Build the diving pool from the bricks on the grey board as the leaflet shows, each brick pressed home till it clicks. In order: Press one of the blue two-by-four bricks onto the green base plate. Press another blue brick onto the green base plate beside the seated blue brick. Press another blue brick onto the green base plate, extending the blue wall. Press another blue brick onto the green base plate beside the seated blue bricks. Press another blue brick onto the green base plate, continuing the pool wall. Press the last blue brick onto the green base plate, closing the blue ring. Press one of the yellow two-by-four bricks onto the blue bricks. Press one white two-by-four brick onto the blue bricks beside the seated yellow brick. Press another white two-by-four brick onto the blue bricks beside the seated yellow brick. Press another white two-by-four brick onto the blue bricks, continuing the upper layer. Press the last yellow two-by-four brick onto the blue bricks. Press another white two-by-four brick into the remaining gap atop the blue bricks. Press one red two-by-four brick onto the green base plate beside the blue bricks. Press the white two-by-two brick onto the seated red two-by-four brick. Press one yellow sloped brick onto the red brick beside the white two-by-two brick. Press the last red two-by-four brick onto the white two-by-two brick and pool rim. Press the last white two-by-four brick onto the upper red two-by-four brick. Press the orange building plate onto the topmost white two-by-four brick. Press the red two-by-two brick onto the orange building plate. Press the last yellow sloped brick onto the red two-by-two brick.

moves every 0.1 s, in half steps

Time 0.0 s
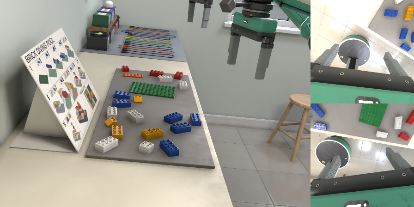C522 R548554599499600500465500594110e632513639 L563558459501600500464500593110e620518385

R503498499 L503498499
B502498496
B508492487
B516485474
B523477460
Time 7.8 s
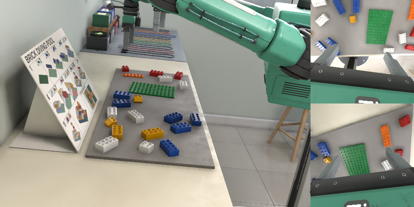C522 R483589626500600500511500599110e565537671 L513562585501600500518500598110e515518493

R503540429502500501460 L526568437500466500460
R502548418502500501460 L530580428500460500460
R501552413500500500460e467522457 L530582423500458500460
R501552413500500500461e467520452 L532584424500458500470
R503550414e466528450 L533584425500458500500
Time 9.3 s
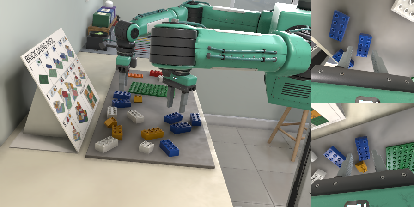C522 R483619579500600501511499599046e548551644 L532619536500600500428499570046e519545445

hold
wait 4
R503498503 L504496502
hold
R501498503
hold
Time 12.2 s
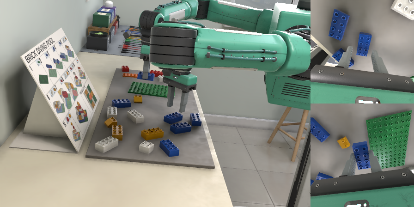C522 R507609589499600501510500599031e558544663 L532618536500600500429500570046e519544446

R611518541
R601538538501498498500
R585552531
R552554516
R521544507
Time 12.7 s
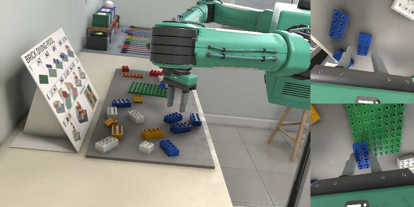C522 R527620597500600501509499600031e569549677 L533619537500600500429500570046e518544446

R504524500
R501506498
L503498499
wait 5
R501500498
hold
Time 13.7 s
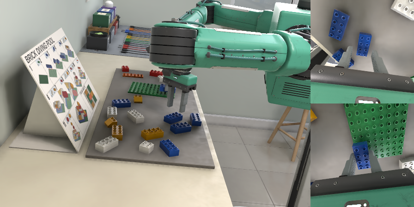C522 R527622596500600501509499600031e569551677 L532619536500600500429500570046e519544446

hold
hold
R501506498
R500516496
R499518497
R500512500
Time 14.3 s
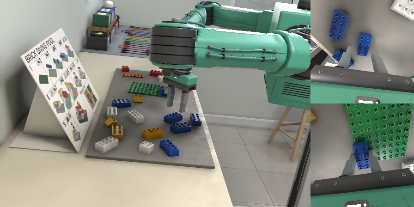C522 R526625596500600501509499600031e568553676 L532619536500600500429500570046e519544446

R505504498
R508504497e498496499
R504502500
R500504504498498499500 L500500500
R500512504 L498508499500498500500
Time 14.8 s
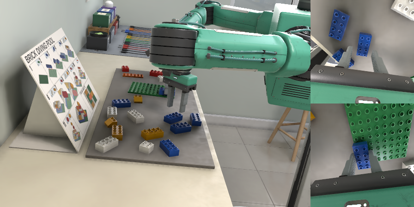C522 R527625596500600501509499600031e568552676 L532619536500600500429500570046e519545446

R502520501 L497522501
R503532499 L497534503
R503542499500500500500 L496538500e497518507
R503520499 L498532499e498514505
R503504499 L497520501e498510504
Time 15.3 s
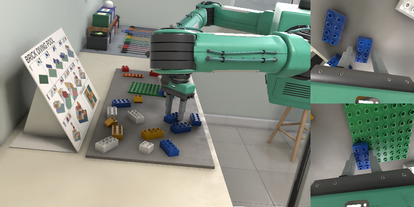C522 R527627596499600500509500600031e568553676 L532627537500600500428500569046e518549447

R503500499 L500508500e499502502
R503498499 Le500498500
hold
hold
hold
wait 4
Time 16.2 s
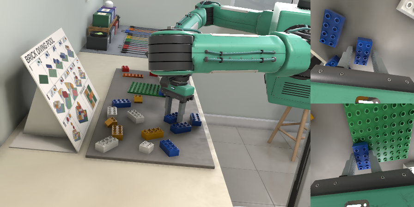C522 R526627596500600500509500600031e568552676 L531628536500600500428500569046e518549447

R503500499500500500515 L501500498500500500460
L501500498500500500460
L503498499500500500460
R502498501 L502498501500500500490
R502486501 L500490504500502500490
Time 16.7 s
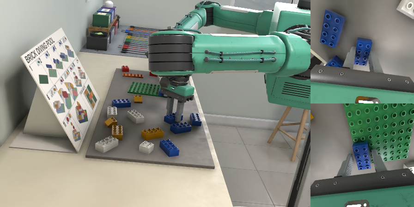C522 R527627596500600500509500600046e568552676 L531628536500600500428500569030e518549447

R502466501 L498474514500506500490
R501438507500496500500 L490458537500516500500
R497410521500486500500 L478448569500528500500
R493406545500470500500 L471446594500538500500
R487424573500450500500 L467454608499544502500
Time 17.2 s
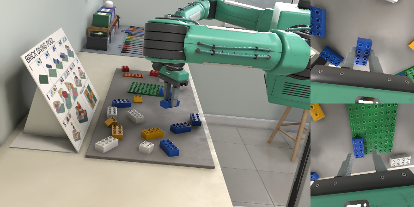C522 R526609601500600500497500600046e573544680 L527617550501600500443500582030e514544459

R484450591500438500533 L464462615499548502500
R483472597500432500500e554490541 L463470617500548500500e485486612
R482488599500432500500 L463476617502548501500
R483496597500432500500 L462484615502548501500
R484504596502430501500 L465498609502546501500
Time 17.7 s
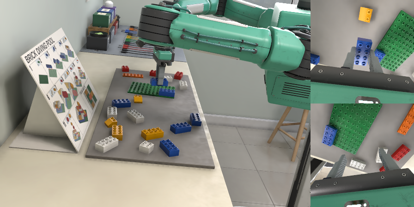C522 R521602627500600499440500580079e587542692 L517610582501600499485501599030e510541489

R482508595502430501500 L468516597501542503500
R482512595502432501500e533508519 L476530568501530503500
R482516595502432501500e528506515 L488538532502514501500
R482518595502432501500 L498534505502504501500
R482520595500430500500
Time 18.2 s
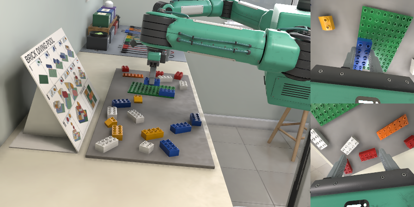C522 R515606654500600500404500528079e598545697 L512617598501600500508500600030e511548505

R482520595500432500500 L502500496
R485524592502434501500
R487522578502444501500e507506503
R490516552502460501500
R494506528502476501500
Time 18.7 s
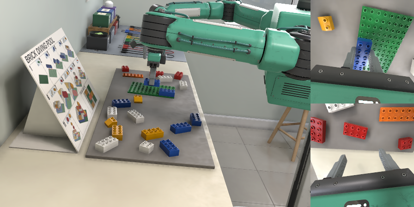C522 R511612676500600500403500475079e601548699 L512618598500600500508500600030e511547505

R499502508
hold
R501496498
hold
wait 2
R502496495 L500498496
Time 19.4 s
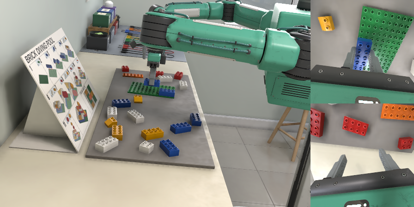C522 R511613678500600500404500471079e601548699 L512618598500600500508500600030e511547505

hold
hold
hold
L503520499
L503540499
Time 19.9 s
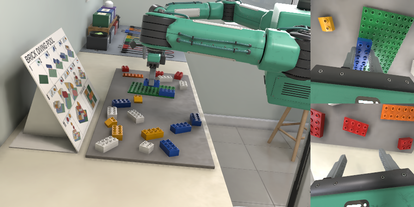C522 R511613678500600500404500471079e601548699 L512619597500600500508500600030e511548504

L503536497
L504518495
L504510495
L503506497
L504502502
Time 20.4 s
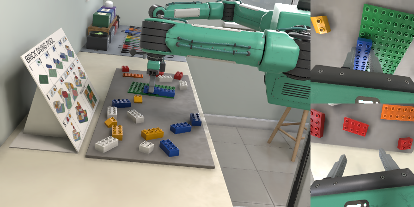C522 R511613677500600500404500471079e601548699 L512625597500600500508500600030e511552505

L503504503
L502510501
L502518496
L502532496
L502540496
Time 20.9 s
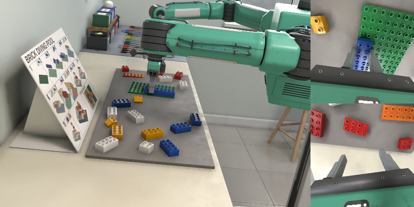C522 R511612677500600500404500471079e601548699 L512627597500600500508500600031e511553505

L502520496
L502502496
L502498496
hold
hold
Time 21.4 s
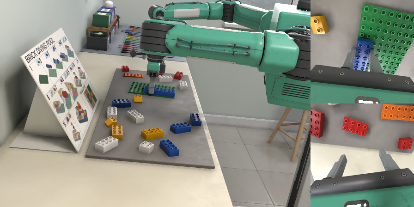C522 R511613678500600500404500471079e601549699 L512627597500600500508500600030e511552505

hold
L502498496500500500516
hold
hold
hold
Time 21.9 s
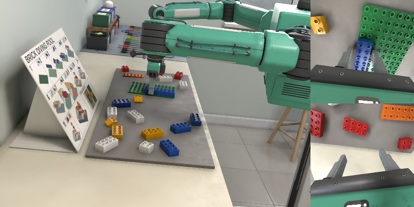C522 R511613677500600500404500471079e601548699 L512627597500600500508500600046e511552505

L503494499
L503476499
L499454497
L491430485500496500500
L480420467500490500500e497452468
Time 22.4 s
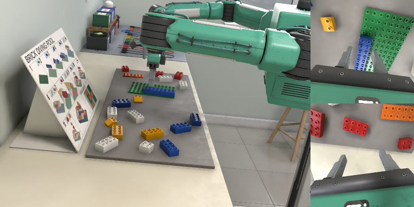C522 R511613678500600500404500471079e601548699 L511615596500600500506500600046e511548503

L459442436500478500500
L440476410500468500500
L432508397501466498500
L432526397501466498500
L435536401500466500500
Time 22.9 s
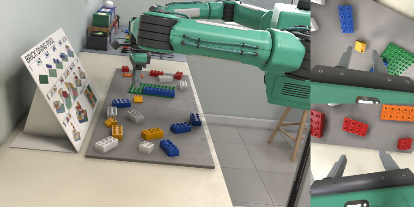C522 R511613677500600500404500471079e601548699 L494614571500600501477499597046e510544481

L440538410499468502500
L455534430500476500500
L470524454500484500500
L486510478
L499502493
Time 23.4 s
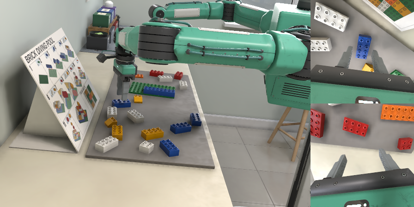C522 R511613677500600500404500471079e601548699 L484621558500600501461500592046e511548469

hold
hold
hold
L500506500
L501516503
L502524501
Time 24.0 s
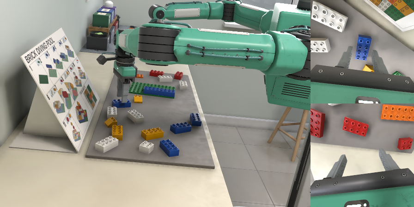C522 R511613677500600500404500471079e601548699 L485623559500600500461500592046e511549470

L501528498
L501522498e499510508
L503514499500500500460e499500508
L503506499500500500460e499504506
L501500498500500500460e498504504
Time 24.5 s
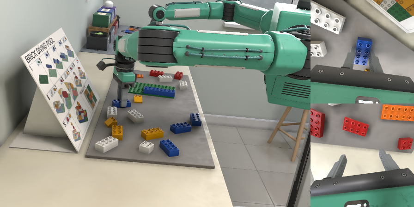C522 R511613678500600500404500471079e601548699 L485628559500600500461500592030e511551471

hold
L501496498
L504480502500498500500
L507460510500494500500
L517438531500480500500
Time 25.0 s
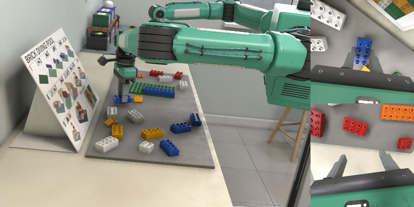C522 R511613677500600500404500471079e601549699 L485622560500600500458500591030e511549471

L529426557500462500500
L540434581500450500500
L547450595500442500500
L549466601500438500500
L550476603502436501500
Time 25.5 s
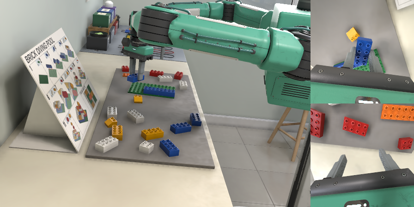C522 R511613678500600500404500471079e601549699 L497608585501600500419501558030e510542490

L552490604502434501500
L551502602501436503500e516494606
L547520591500442500500
L539534574502452501500
L523544541502470501500
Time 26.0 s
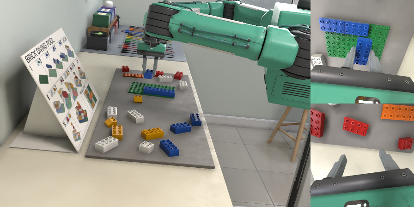C522 R511613678500600500404500471079e601548699 L509613609500600500401500510030e514542515

L508538512
L503522499
hold
hold
hold
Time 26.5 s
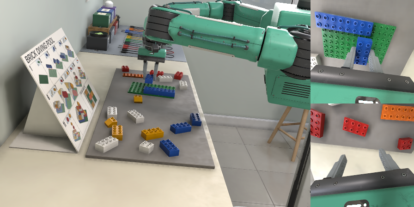C522 R511613677500600500404500471079e601548699 L509618610500600500400500508030e515545517

L503506499
L504516502
L504524500
L503528497
L502524495
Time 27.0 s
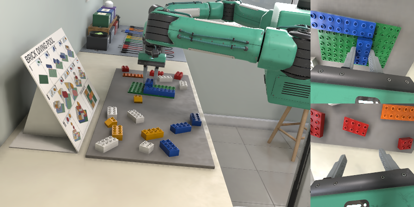C522 R511613678500600500404500471079e601548699 L510624610500600500400500508030e515548518

L501514494
L501506494
L502506496
L499504497
L497504497
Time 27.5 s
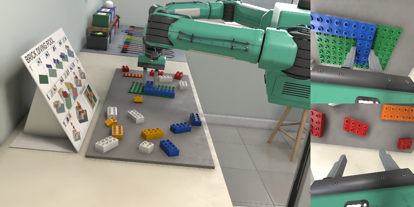C522 R511612677500600500404500471079e601548699 L510625610500600500400500508030e515550518

L499512497
L501518498
L501532498
L501542498
L502520496
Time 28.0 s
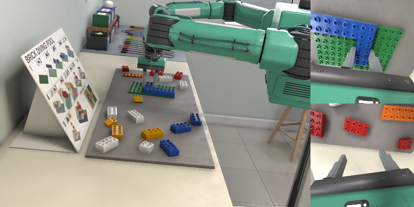C522 R511612677500600500404500471079e601548699 L509627610500600500400500508031e515551518

L502502496
L502500496
L503498497
hold
hold
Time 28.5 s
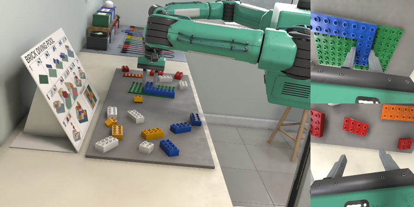C522 R511613677500600500404500471079e601548699 L510627610500600500400500508030e515551518

L502498496500500500516
hold
hold
L503498499
L503496499
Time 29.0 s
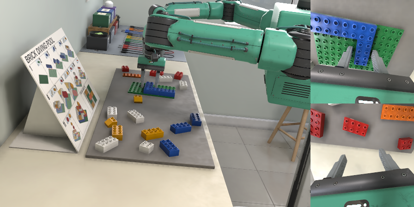C522 R511613677500600500404500471079e601548699 L510627610500600500400500508046e515551518

L501478498
L500456496
L505426485500504500500
L510406467500508500500
L520416436500518500500
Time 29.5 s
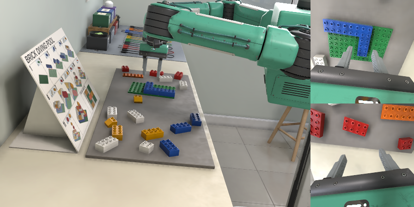C522 R511613678500600500404500471079e601548699 L511610605500600500401500513046e514542513

L528440407500526500500
L534468390500532500500
L535488382498534499500
L536502380499534497500
L538510381499534497500e501500393
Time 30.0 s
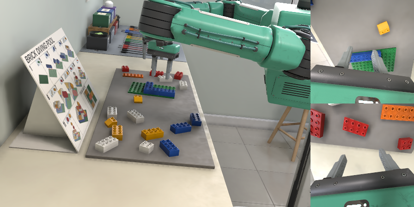C522 R511613677500600500404500471079e601548699 L519605576500600501409500542046e511537485

L538518381498534499500
L538522381498534499500
L537528383499534497500
L535530382499534497500
L534532384500534500500e534516388
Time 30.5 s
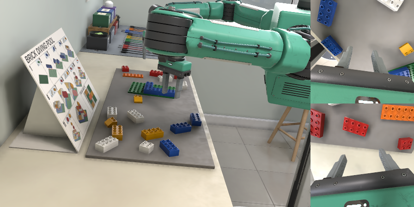C522 R511613677500600500404500471079e601548699 L528611544500600500427500568046e515540456

L536534385500532500500
L536534389498532499500
L534534399498530499500
R501498498 L525526424500522500500
L516516450500514500500
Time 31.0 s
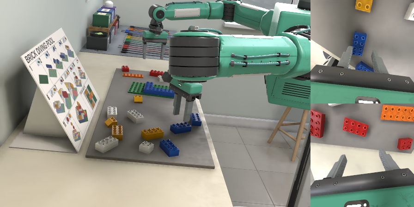C522 R511612677500600500404500471079e601548699 L536620519500600501447499585046e528545429

L509508475
hold
hold
hold
hold
L500506500
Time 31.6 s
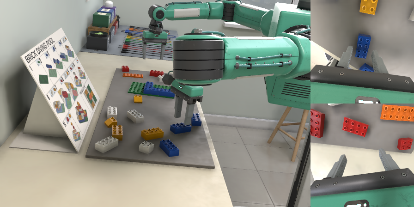C522 R511613677500600500404500471079e601548699 L537621517500600500448500585046e531546426

L500516500
L500526500e494510508
L501530498e494506508
L503524499e495508506
L503514499500500500460
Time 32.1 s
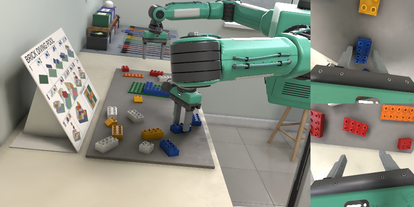C522 R511613677500600500404500471079e601548699 L536627517500600500448500585046e529548427

L501506498500500500460
L501502498500500500460
hold
L502496501
L502480505500498500500
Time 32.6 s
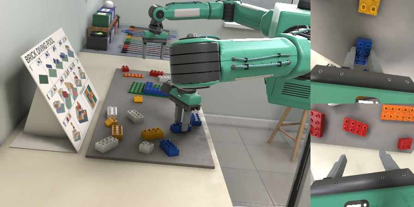C522 R511613677500600500404500471079e601548699 L536627517500600500448500585030e529548427

L502460516500496500500
L499444548500486500500
L497434580500476500500
L496440603500470500500e444464606
L497452615500466500500e446466621
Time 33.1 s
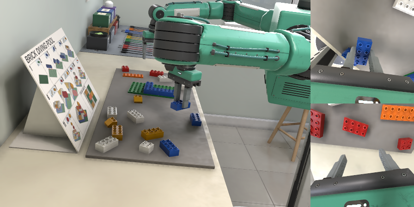C522 R511613677500600500404500471079e601548699 L535612537500600500432501574030e520541443

L497464619500464500500e454478628
L498470622502464501500e465484629
L498476622502464501500e474486626
L496480621502464501500
L496486623502464501500
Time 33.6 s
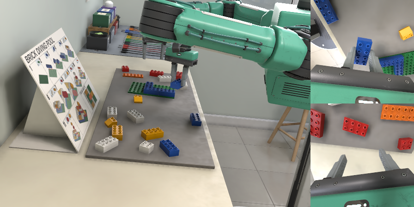C522 R511613677500600500404500471079e601548699 L535606570501600499411501546030e511536478

L496492623502464501500
L496498623501462503500
L496504621501464503500
L497516615502466501500
L495530599502470501500e521520595
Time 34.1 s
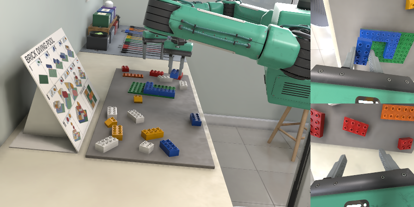C522 R511613678500600500404500471079e601548699 L534608604501600499401501514030e513538510

L497554560502482501500
L498572523502492501500
L497568501
L500552496
L501528498
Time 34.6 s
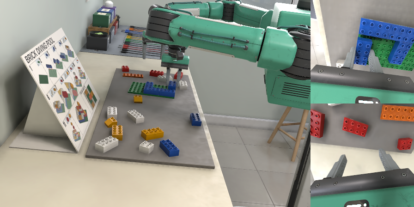C522 R511613677500600500404500471079e601548699 L534623609501600500400501508030e515546519

hold
hold
L500498496
hold
hold
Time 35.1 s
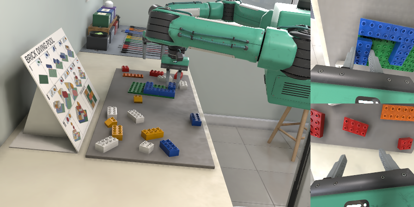C522 R511613677500600500404500471079e601548699 L534624609501600500400501508030e515547519

L502502490
L501504483
L500506485
L501506494
L499504497
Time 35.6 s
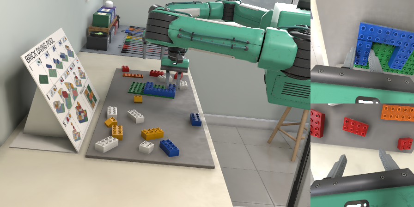C522 R511613677500600500404500471079e601548699 L533625607501600500400501508030e515548518

L496502498
L497508497
L502518496
L502532496
L502540496
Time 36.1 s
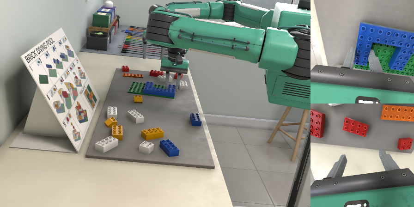C522 R511612677500600500404500471079e601548699 L533626607500600500400500508031e515549518

L502520496
L502500496
L502496496
hold
hold
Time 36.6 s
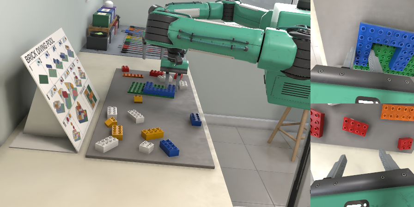C522 R511613678500600500404500471079e601548699 L533627607501600500400501509030e515549518

hold
hold
hold
L501496498500500500515
hold
hold
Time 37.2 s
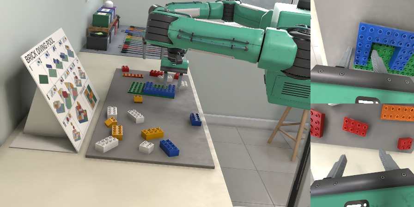C522 R511613677500600500404500471079e601548699 L533626607501600500400501508045e515548518

hold
L502490496
L502470496
L500448489
L501432474502506501500
L499436443500514500500
